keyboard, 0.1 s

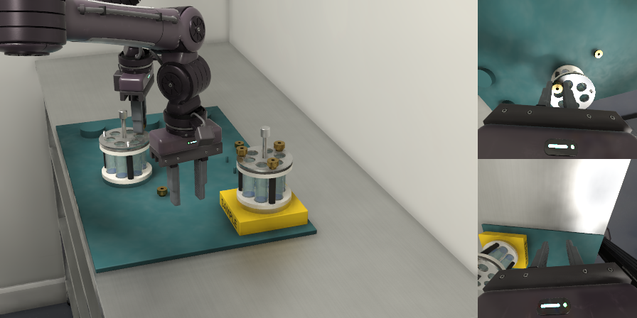R -86 617 1118, 0 100 0, -88 0 -48, 35. L -206 632 1446, 0 100 0, -10 0 -100, 19. Base. Camera 748, 0 44 90, 100 0 0

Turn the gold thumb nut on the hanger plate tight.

L> e12 x19
